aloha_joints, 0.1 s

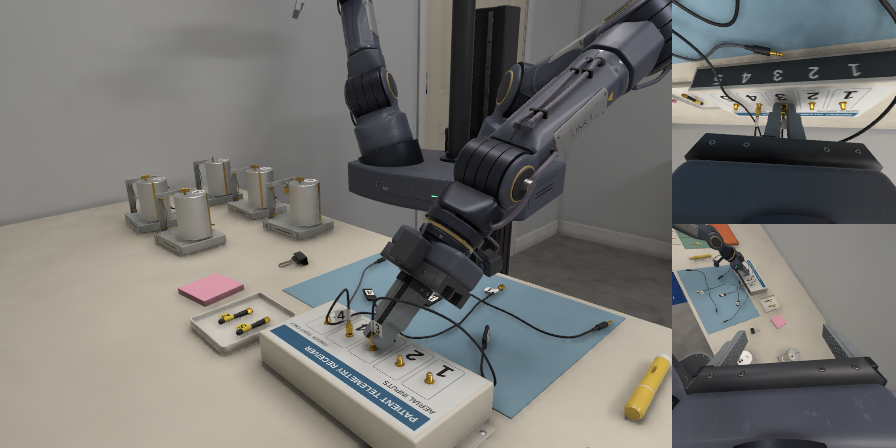R joints -20 -24 -8 107 1 52 121, 388 -205 471, 68 43 -59, 71 -58 40, 110. L joints 36 60 37 74 -47 21 -17, 699 275 57, 61 -28 -74, 41 91 -1, 8. Torso joints 521. Camera 1085 553 346, -72 -62 -32, -65 76 -4
[0.637, 1.055, 0.650, 1.285, -0.829, 0.364, -0.301, 0.07, -0.351, -0.416, -0.136, 1.861, 0.009, 0.905, 2.116, 1.00, 0.521]

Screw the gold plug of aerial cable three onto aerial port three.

[0.636, 1.045, 0.641, 1.298, -0.830, 0.361, -0.292, 0.00, -0.351, -0.417, -0.135, 1.862, 0.008, 0.905, 2.116, 1.00, 0.521]
